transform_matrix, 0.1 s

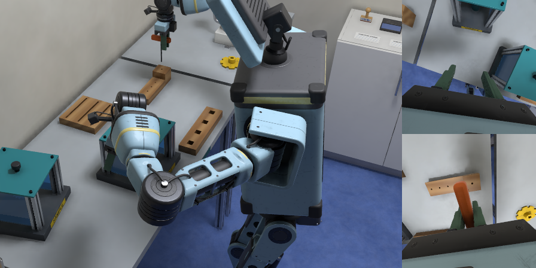R 477 -589 189, 0 0 -100, -15 -99 0, 17. L 429 239 282, 31 -1 -95, -5 -100 0, 60. Base. Camera -10 1374 1325, 13 -77 -62, -98 -19 3
right matrix: 0.989 -0.146 -0.001 0.477 -0.146 -0.989 -0.002 -0.589 0.000 0.002 -1.000 0.189; gripper: 0.017
left matrix: 0.951 -0.049 0.305 0.429 -0.047 -0.999 -0.013 0.239 0.306 -0.002 -0.952 0.282; gripper: 0.060
base: 0.000 0.000 0.000

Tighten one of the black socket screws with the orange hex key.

right matrix: 1.000 -0.007 0.000 0.465 -0.007 -1.000 -0.002 -0.548 0.000 0.002 -1.000 0.208; gripper: 0.000
left matrix: 0.951 -0.049 0.306 0.429 -0.048 -0.999 -0.013 0.240 0.306 -0.002 -0.952 0.282
